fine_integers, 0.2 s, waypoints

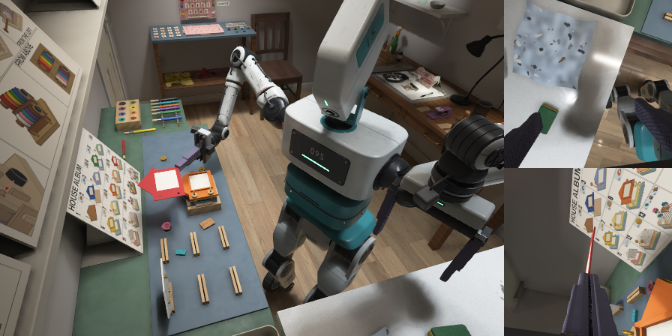R 369 -410 182, 95 30 0, 2 -6 -100, 1. L 287 334 403, 0 0 -100, 0 -100 0, 128. Base. Camera 767 374 912, -53 -54 -65, -73 68 3
36860,-41025,18177,-13776,9452,-10259,122,28674,33383,40305,31387,64,24,12800,0,0,0

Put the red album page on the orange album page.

31608,-40986,17487,-13614,9592,-10119,0,28669,33387,40308,31386,63,32,12800,2,1,4
